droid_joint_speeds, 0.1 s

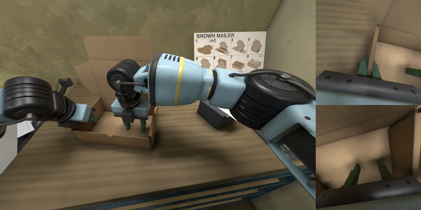R joints 131 -1 -91 76 -84 91 -93, 510 77 15, 1 0 -100, -16 -99 0, 49. L joints 134 60 -95 125 -112 74 -119, 538 245 34, 53 -7 -85, -14 -99 0, 9. Torso joints 282. Base. Head -1 40. Camera 235 -1 353, 77 -1 -64, -2 -100 0

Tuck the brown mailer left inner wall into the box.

[-0.01, -0.01, 0.00, -0.03, 0.00, 0.00, -0.02, 0.55, -0.11, -0.03, -0.05, -0.01, -0.14, -0.07, 0.06, 0.95, 0.000, 0.000, 0.000, 0.00, 0.00, 0.00]
